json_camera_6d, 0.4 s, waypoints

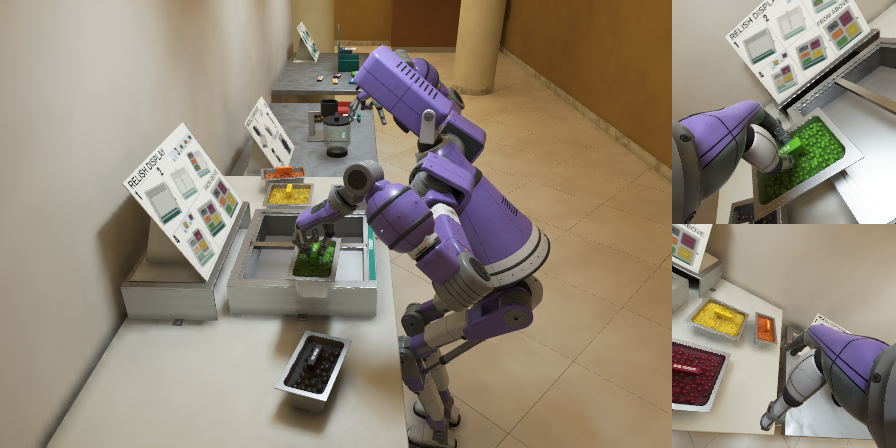R 110 -362 1724, 1 87 49, -95 -16 28, 96, tips 15 -12 123, 24 105 124, 6 106 125, -10 40 66. L -48 60 1126, -2 87 49, 99 7 -9, 11, tips 16 -34 124, 24 -60 125, 6 -59 125, -10 -43 56. Base. Camera 817, 0 -87 -49
{"right": {"position": [0.110, -0.362, 1.724], "rotation": [-0.324, 0.470, -0.821, -0.946, -0.156, 0.284], "gripper": 0.096, "thumb": [0.015, -0.012, 0.123], "index": [0.024, 0.105, 0.124], "middle": [0.006, 0.106, 0.125], "ring": [-0.010, 0.040, 0.066]}, "left": {"position": [-0.048, 0.060, 1.126], "rotation": [0.118, -0.487, 0.865, 0.993, 0.073, -0.094], "gripper": 0.011, "thumb": [0.016, -0.034, 0.124], "index": [0.024, -0.060, 0.125], "middle": [0.006, -0.059, 0.125], "ring": [-0.010, -0.043, 0.056]}, "base": [0.000, 0.000, 0.000]}

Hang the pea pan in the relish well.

{"right": {"position": [0.110, -0.362, 1.725], "rotation": [-0.324, 0.469, -0.822, -0.946, -0.156, 0.284], "gripper": 0.096, "thumb": [0.015, -0.012, 0.123], "index": [0.023, 0.106, 0.124], "middle": [0.006, 0.106, 0.125], "ring": [-0.010, 0.040, 0.066]}, "left": {"position": [-0.049, 0.058, 1.125], "rotation": [0.118, -0.486, 0.866, 0.993, 0.073, -0.095], "gripper": 0.000, "thumb": [0.016, -0.053, 0.117], "index": [0.022, -0.050, 0.122], "middle": [0.006, -0.049, 0.120], "ring": [-0.010, -0.043, 0.056]}, "base": [0.001, -0.064, 0.028]}
